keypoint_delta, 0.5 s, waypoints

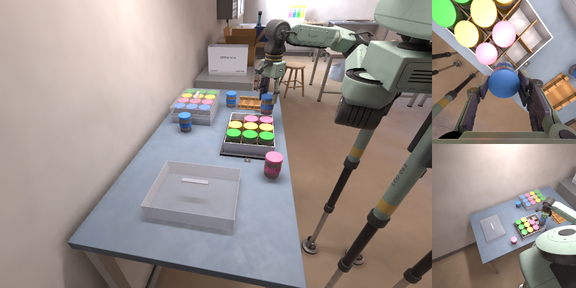R 214 352 829, 0 100 0, -57 0 82, 54. Base. Camera 506, -1 58 82, 100 1 0

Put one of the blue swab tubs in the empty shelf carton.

R501558500496499503502499496 B500500500
